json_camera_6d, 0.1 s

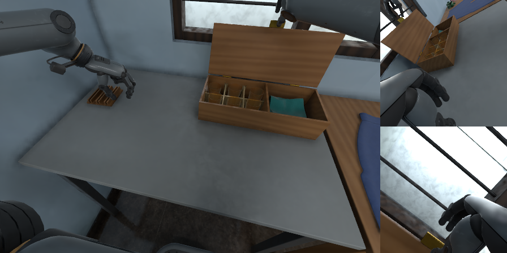R 308 -379 572, 9 28 96, 20 -95 25, 41, tips 17 18 123, 26 76 125, 6 75 125, -13 40 67. L -234 -108 566, 0 66 75, -94 25 -22, 31, tips 17 -23 123, 26 -70 125, 6 -70 125, -13 -41 67. Base. Head 12 49. Camera 509, 0 -66 -75
{"right": {"position": [0.308, -0.379, 0.572], "rotation": [-0.975, -0.170, 0.146, 0.203, -0.945, 0.255], "gripper": 0.041, "thumb": [0.017, 0.018, 0.123], "index": [0.026, 0.076, 0.125], "middle": [0.006, 0.075, 0.125], "ring": [-0.013, 0.040, 0.067]}, "left": {"position": [-0.234, -0.108, 0.566], "rotation": [0.334, 0.706, -0.625, -0.943, 0.248, -0.224], "gripper": 0.031, "thumb": [0.017, -0.023, 0.123], "index": [0.026, -0.070, 0.125], "middle": [0.006, -0.070, 0.125], "ring": [-0.013, -0.041, 0.067]}, "base": [0.000, 0.000, 0.000], "head": [0.202, 0.851]}

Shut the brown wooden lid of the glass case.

{"right": {"position": [0.308, -0.373, 0.579], "rotation": [-0.974, -0.171, 0.146, 0.204, -0.945, 0.255], "gripper": 0.036, "thumb": [0.017, 0.020, 0.123], "index": [0.026, 0.074, 0.125], "middle": [0.006, 0.072, 0.125], "ring": [-0.013, 0.041, 0.067]}, "left": {"position": [-0.234, -0.108, 0.566], "rotation": [0.334, 0.706, -0.625, -0.943, 0.248, -0.224], "gripper": 0.031, "thumb": [0.017, -0.023, 0.123], "index": [0.025, -0.070, 0.125], "middle": [0.006, -0.070, 0.125], "ring": [-0.013, -0.041, 0.067]}, "base": [0.000, 0.000, 0.000], "head": [0.203, 0.848]}
